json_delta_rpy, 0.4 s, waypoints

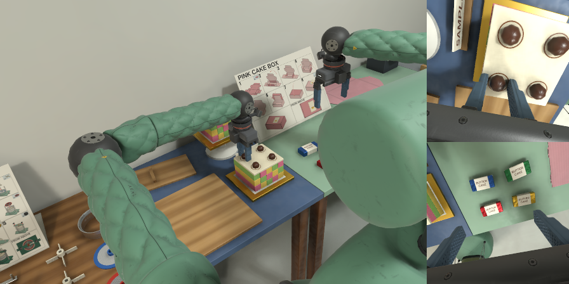R 794 -425 1023, 0 0 -100, 11 -99 0, 110. L 815 -91 890, 0 0 -100, -98 -19 0, 32. Camera -81 269 1642, 79 -22 -58, -35 -93 -12

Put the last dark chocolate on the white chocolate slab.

{"right": {"position": {"x": 0.2, "y": -0.1, "z": -0.4}}, "left": {"position": {"x": -18.6, "y": 8.7, "z": 51.8}}}
